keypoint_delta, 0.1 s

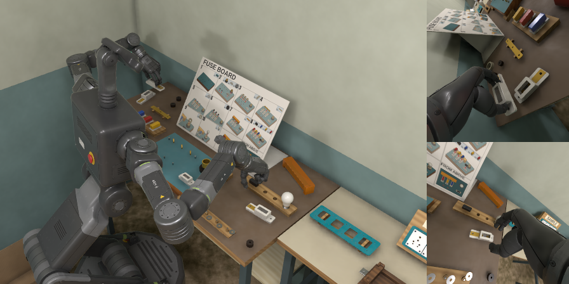R 146 1101 1178, 0 100 0, 84 0 55, 39, tips 15 20 124, 23 74 125, 7 74 125, -10 40 66, -21 39 59. L -291 1190 2011, 18 97 18, -70 0 71, 50, tips 15 -14 124, 23 -79 125, 6 -79 125, -10 -41 58, -21 -40 53. Base. Camera 1272, 1 62 79, 100 -1 0

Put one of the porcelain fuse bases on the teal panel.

R500500500497500498504500503t500499500i500500500m500500500r500500500l500500500 L499500500510500488489500510t501474495i499512498m500515496r500499499l500500499 B500500500
